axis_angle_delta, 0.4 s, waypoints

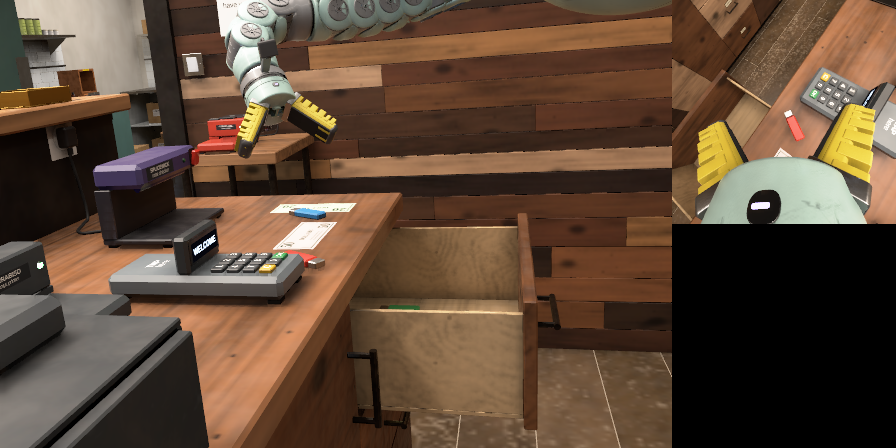R 173 473 386, -69 3 -72, 7 100 -2, 87. Camera -638 874 513, 84 -48 -26, -51 -86 -8

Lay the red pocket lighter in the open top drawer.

position: 1.7 0.1 -1.0; rotation: 0.53 0.60 -0.60 2.6
